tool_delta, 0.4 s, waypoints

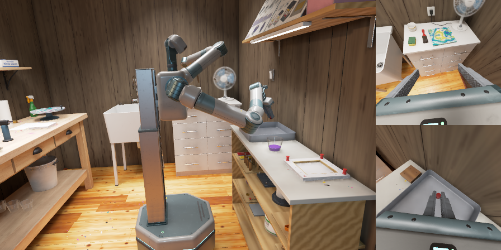R 559 375 1588, 51 79 33, 55 0 -84, 15. L 23 160 2220, 17 72 67, 98 -14 -10, 128. Base. Camera 1303, -1 25 97, 100 5 0

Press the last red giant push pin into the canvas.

R411615434485499521485 L500500500 B500500500
